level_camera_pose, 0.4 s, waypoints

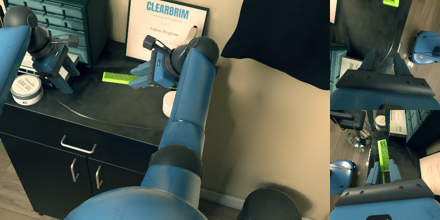R -27 761 714, -69 68 24, 9 -26 96, 26. L -211 809 739, 39 92 4, -19 12 -97, 50. Camera 935, 5 78 62, 100 -6 0
R493690429431568524509474596026 L447702435539592504481512403050

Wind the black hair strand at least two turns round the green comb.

R493690428431568524509474596000 L439714438528596496475503403050
